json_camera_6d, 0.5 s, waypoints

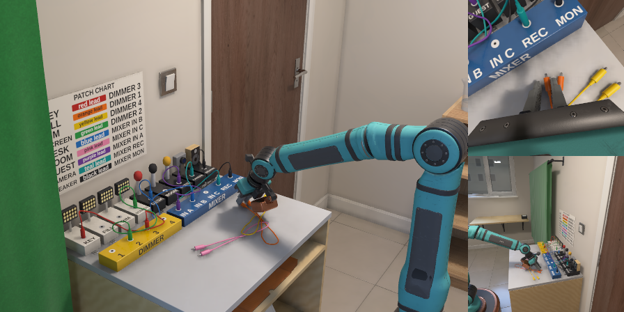R 30 150 1901, -34 58 74, 81 -23 54, 20. Camera 949, 2 -91 -41
{"arm": {"position": [0.030, 0.150, 1.901], "rotation": [-0.487, -0.783, 0.387, 0.806, -0.233, 0.544], "gripper": 0.020}}

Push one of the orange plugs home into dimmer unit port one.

{"arm": {"position": [0.030, 0.160, 1.905], "rotation": [-0.487, -0.783, 0.387, 0.806, -0.233, 0.544], "gripper": 0.020}}
